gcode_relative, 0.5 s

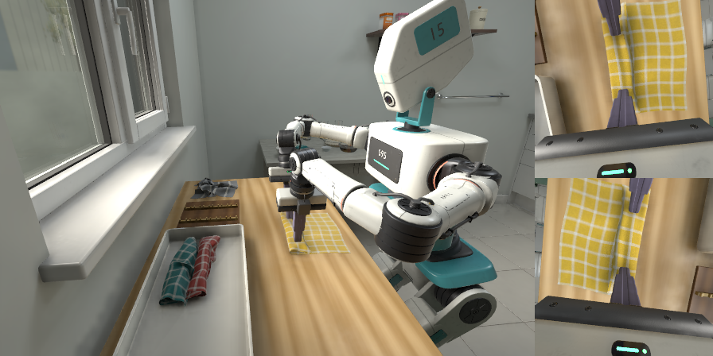R 419 -65 28, 0 23 -97, 100 2 0, 0. L 418 77 30, 0 -24 -97, -100 -2 0, 0. Base. Camera 561 803 485, -7 -94 -34, -100 8 -1

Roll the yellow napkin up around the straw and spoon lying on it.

T1 G91 G1 X-0.1 Y0.0 Z9.8
T2 G91 G1 X0.0 Y-0.1 Z9.6
